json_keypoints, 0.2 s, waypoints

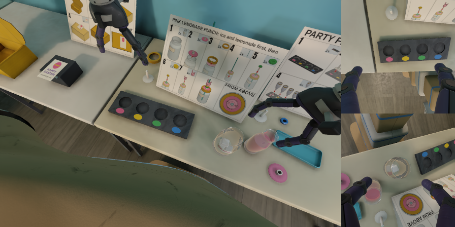R 316 -159 216, -18 41 -89, 36 87 33, 90, tips 0 -55 146, 0 51 147. L 370 293 269, 0 0 -100, 0 -100 0, 126, tips 0 75 146, 0 -74 147. Base. Camera 82 24 582, 44 17 -88, 37 -93 0
{"right": {"points": [338.2, -207.8, 323.6, 296.3, -206.5, 198.5, 336.3, -110.7, 234.3], "thumb": [0.0, -55.4, 146.4], "index": [0.0, 51.0, 146.9]}, "left": {"points": [370.8, 293.7, 388.8, 370.5, 220.4, 268.9, 370.5, 366.5, 268.7], "thumb": [0.0, 74.6, 146.0], "index": [0.0, -74.0, 146.6]}, "base": [0.0, 0.0, 0.000]}

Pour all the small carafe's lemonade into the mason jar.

{"right": {"points": [341.9, -248.8, 313.1, 289.0, -218.0, 197.4, 350.9, -143.3, 236.1], "thumb": [0.0, -52.8, 146.4], "index": [0.0, 48.8, 146.9]}, "left": {"points": [370.7, 293.5, 388.9, 370.4, 220.5, 268.9, 370.4, 366.6, 268.9]}, "base": [0.0, 0.1, 0.000]}
